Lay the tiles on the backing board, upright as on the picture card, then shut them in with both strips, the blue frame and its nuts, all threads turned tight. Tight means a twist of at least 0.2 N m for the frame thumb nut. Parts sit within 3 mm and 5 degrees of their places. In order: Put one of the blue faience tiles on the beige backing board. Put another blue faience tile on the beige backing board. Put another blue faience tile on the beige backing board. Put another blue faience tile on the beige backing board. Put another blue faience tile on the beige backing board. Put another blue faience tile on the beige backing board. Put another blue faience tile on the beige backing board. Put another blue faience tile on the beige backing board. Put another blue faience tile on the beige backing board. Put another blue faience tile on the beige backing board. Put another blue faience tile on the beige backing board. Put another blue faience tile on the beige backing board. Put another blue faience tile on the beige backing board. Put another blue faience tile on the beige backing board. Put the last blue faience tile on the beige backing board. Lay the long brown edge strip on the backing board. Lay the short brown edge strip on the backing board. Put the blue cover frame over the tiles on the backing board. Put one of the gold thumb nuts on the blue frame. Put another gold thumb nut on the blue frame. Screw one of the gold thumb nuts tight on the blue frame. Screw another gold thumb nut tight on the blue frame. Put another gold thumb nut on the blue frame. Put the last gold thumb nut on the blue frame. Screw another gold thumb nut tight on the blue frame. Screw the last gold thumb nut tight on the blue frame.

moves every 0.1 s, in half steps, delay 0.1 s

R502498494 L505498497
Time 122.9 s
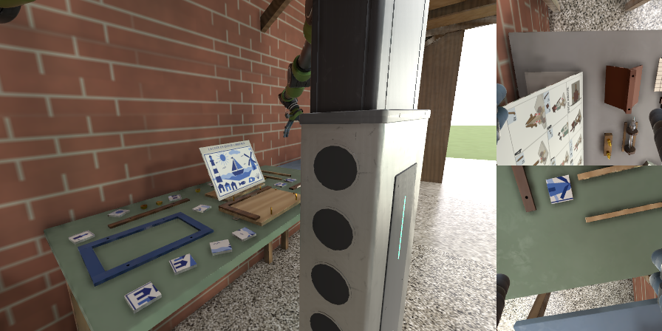C512 R571528579500600500434500575126t500425646i512574647m488574647e559457507 L315528353500600500566500425126t500575645i512426647m488426647e384441356

hold
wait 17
L504498499
L502502507501496504500
L499512516501490509500
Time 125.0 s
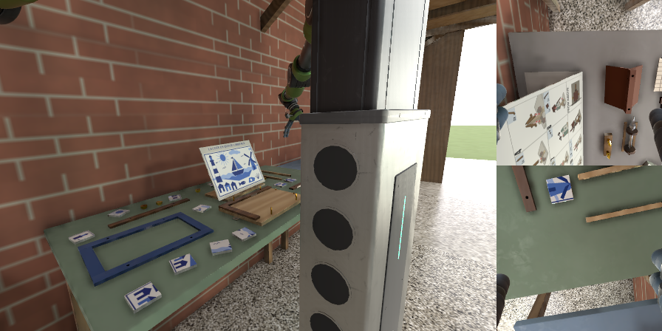C512 R571528579500600500434500575126t500425646i512574647m488574647e559457507 L316528353500600500566500425126t500575645i512426647m488426647e384441356

L492520529502484513500
L490530541505476516500
L488538555506470521500e521568520
L490544566507462523500e528572524
L496548575508456526500e531582525
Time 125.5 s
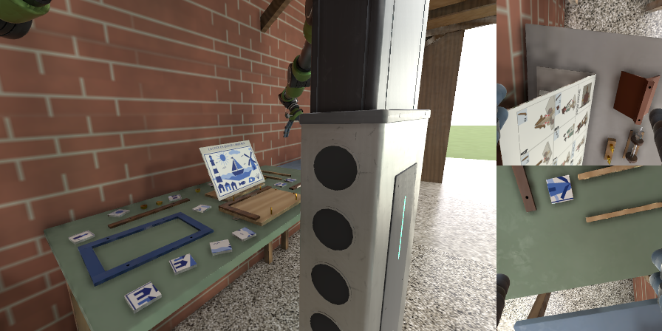C512 R571528579500600500434500575126t500425646i512574647m488574647e559457507 L313533361490599501576509436126t500575645i512426647m488426647e386449359

L502550581510448527500e538586526
L513550585513444525500e546590526
L527552587514440522500e552592526
L544548589518436517500
L559548588520434511500
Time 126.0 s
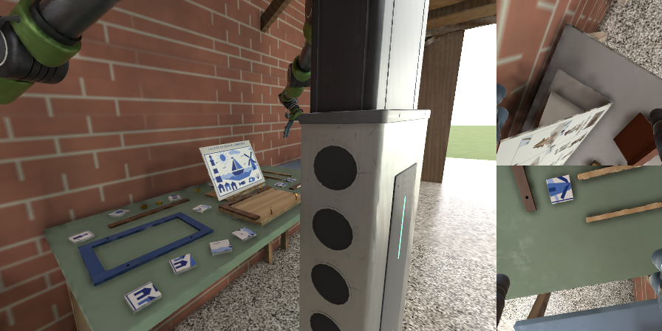C512 R571528580500600500434500575126t500425646i512574647m488574647e559457507 L314547382469595499593530478126t500575645i512426647m488426647e399474366

L577544585519434506500
L593538582519434500500
L606534574518436491500
L617526567518440485500
L625520561517446482500
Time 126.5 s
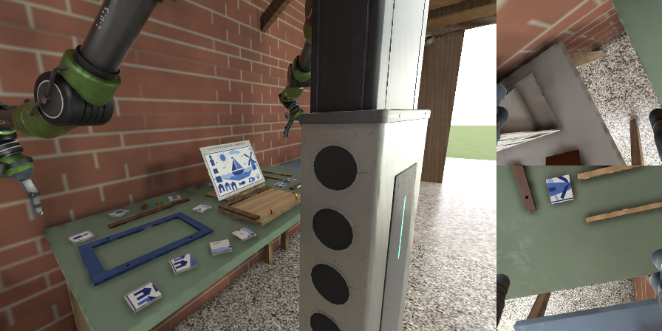C512 R571528580500600500434500575126t500425646i512574647m488574647e559457507 L331555400468595496591532526126t500575645i512426647m488426647e414491368

L628514552515452480500
L627508543514456477500
L621502537513462475500
L611498529508468475500
L596496522508476477500
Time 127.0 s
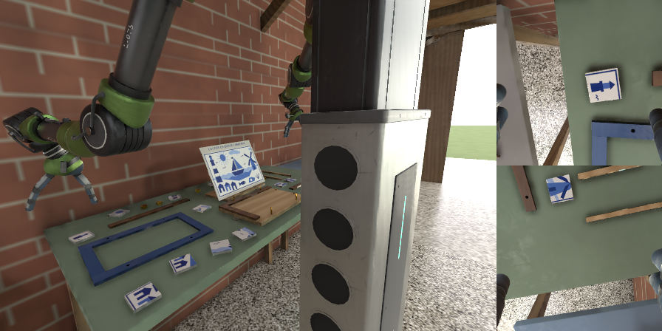C512 R571528580500600500434500575126t500425646i512574647m488574647e559457507 L360558413485599497577514562126t500575645i512426647m488426647e433505366

L578494514505482480500
L558494509505486485500
L537496504503492491500
L519498500502496494500
hold
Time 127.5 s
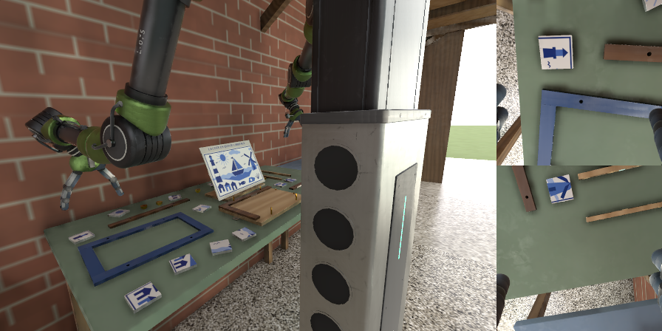C512 R571528580500600500434500575126t500425646i512574647m488574647e559457507 L377557417499600500568501573126t500575645i512426647m488426647e442510363

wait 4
L499498496
hold
hold
L499500496
hold
hold
hold
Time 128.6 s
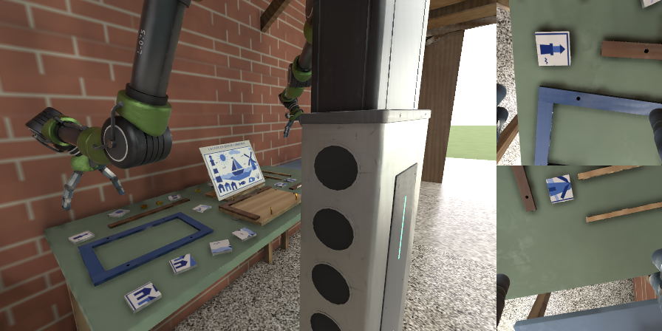C512 R571528580500600500434500575126t500425646i512574647m488574647e559457507 L378557416500600500568500573126t500575645i512426647m488426647e442510363

B506499504
B517498513
B528497523
B535496528
B537496528
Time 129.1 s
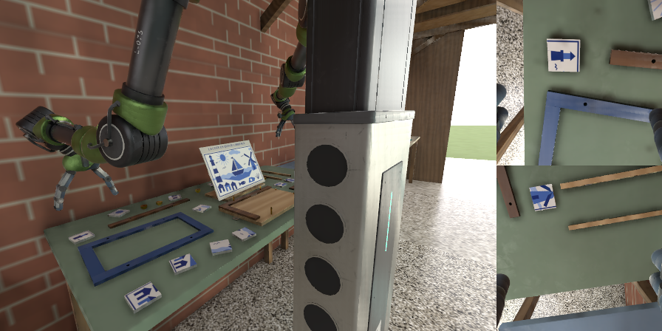C512 R556527587500600500430500572126t500425646i512574647m488574647e550456514 L372557415500600500564500577126t500575645i512426647m488426647e438510366

B532497524
B521498516
hold
hold
hold
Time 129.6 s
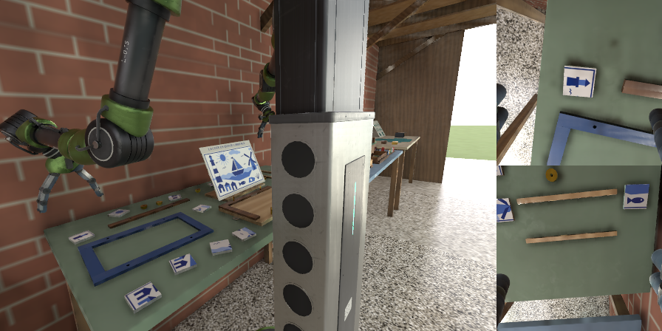C512 R534529600501600499426501567126t500425646i512574647m488574647e531457526 L360558416500600500559500580126t500575645i512426647m488426647e431511370

hold
hold
hold
hold
hold
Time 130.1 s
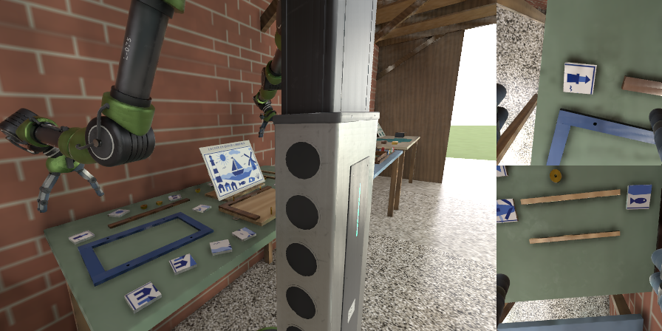C512 R535528599500600499426501567126t500425646i512574647m488574647e532456526 L361558416500600500559500580126t500575645i512426647m488426647e431510370

hold
hold
hold
hold
R503500503502486501500 L498502499t500494500i500506500m500506500
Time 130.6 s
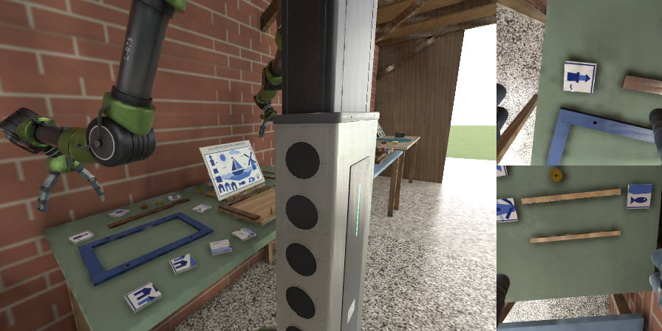C512 R536528598500600500426500567126t500425646i512574647m488574647e532457526 L362557415500600500559500580126t500575645i512426647m488426647e431510370

R509504510506472502500 L501506498t500488500i500512500m500512500
R519512500506466502500 L501514496t500488500i500512500m500512500
R527520484504466501500 L502526494t500489500i500511500m500511500
R537532460500466500500 L502542494t500489500i500511500m500511500
R544544439498468499500 L502556494t500489500i500511500m500511500
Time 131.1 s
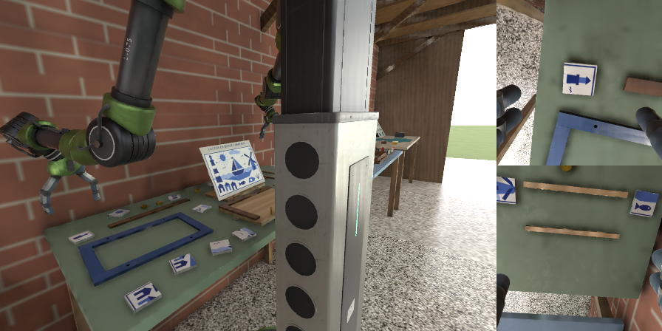C512 R539531599499600502413498550126t500425646i512574647m488574647e533467521 L361561415500600500559500580104t500561646i512440647m488440647e431511370

R549552419498474499500 L502570494t500489500i500511500m500511500
R550556407498478499500 L500576494t500489499i500511498m500511498
R552558397499482497500 L500576494t500489495i500511494m500511494
R551558393497486497500 L500568494t500489490i500512489m500512489
R550558390497490497500 L502554494t500488486i500511488m500511488
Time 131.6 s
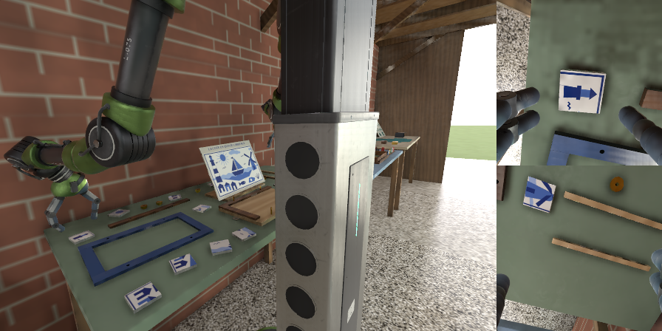C512 R550544580499600501405499532126t500425646i512574647m488574647e538494501 L362577415500600500559500580068t500544643i512458643m488458643e431511369

R550558390496492499500 L501540496t500492499i500506500m500506500
R549558392498492499500 L501524498t500498497i500501497m500501497
R545552399498492499500 L501512498t500496499i500502499m500502499
R538542414 Lt500486492i500511494m500511494
R528532431501498498500 Lt500498495i500501497m500501497
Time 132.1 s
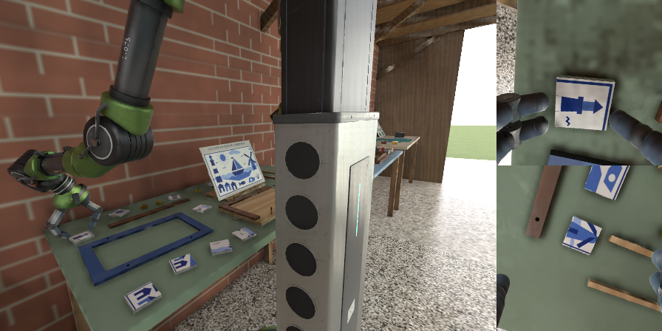C512 R561557556500600499403500525126t500425646i512574647m488574647e542510477 L362585414500600500559500580049t500533635i512467635m488467635e430510370

R517520451503502499500 Lt500494497i500505498m500505498
R507512467502504501500 Lt500507498i500496497m500496497
R502504482502504501500
hold
hold
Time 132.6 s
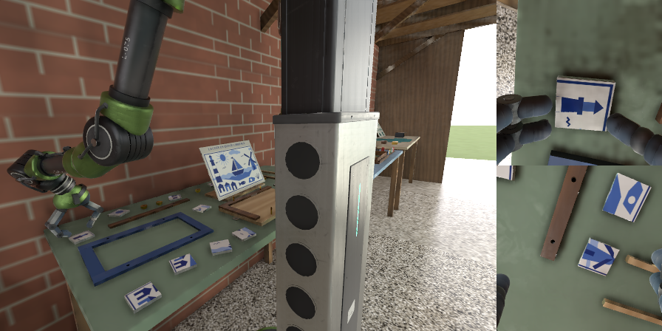C512 R564561547500600500404500527126t500425646i512574647m488574647e542514466 L362585414500600500559500580046t500532630i512469631m488469631e430510370

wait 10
R501498496
hold
hold
hold
L502504501
L504508501
L504520501
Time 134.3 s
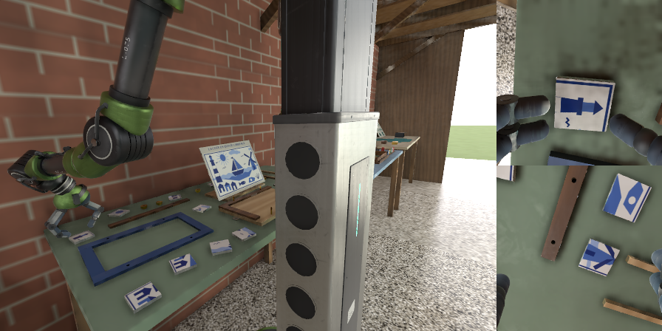C512 R564561546500600500404500527126t500425646i512574647m488574647e542514465 L362585414500600500559500580048t500533629i512468630m488468630e430510370

L504526499
L503524499
L503516499t500496500i500504500m500504500
Lt500495500i500505500m500505500
Lt500498500
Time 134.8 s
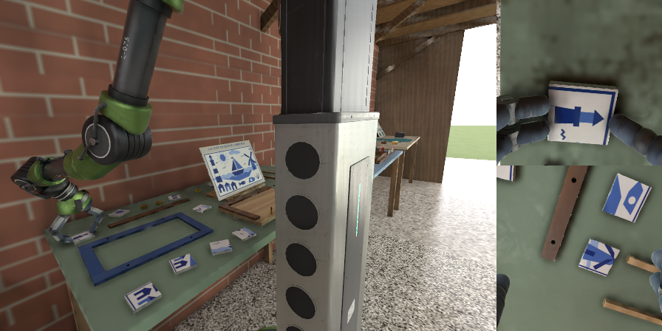C512 R564561546500600500404500527126t500425646i512574647m488574647e542514465 L362590415500600500560500580046t500532629i512469630m488469630e429509370

L501500498t500497499i500503499m500502499
L501500498i500502499m500502499
Lt500496499i500503499m500503499
Lt500496499
Lt500496499i500504499m500504499
Lt500495499
Li500505499m500505499
L503498499t500494498
L503488499
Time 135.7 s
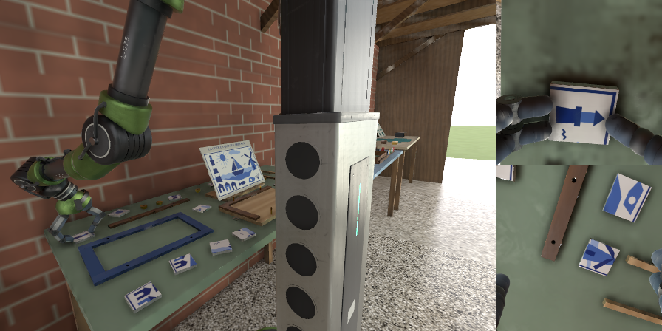C512 R564561546500600500404500527126t500425646i512574647m488574647e542514465 L362589415500600500559500580042t500530629i512471631m488470631e429509370

L503474499t500492497i500506498m500506498
L503448499503502503500
L506430500504508506500t500491497i500507498m500507498
L523434506507524511500
L542454512508544513500t500490496i500508497m500508497
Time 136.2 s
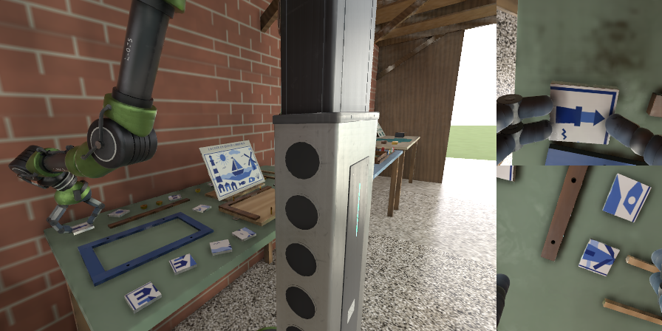C512 R564560546500600500404500527126t500425646i512574647m488574647e542514465 L363580415497600502562500578042t500530629i512471631m488471631e432511369

L569478521506566519500
L585490529505584523500t500489496i500509497m500509497
L597498533503596528500t500488495
L600500534504602531500i500510496m500510496
L602502535501604534500t500487495
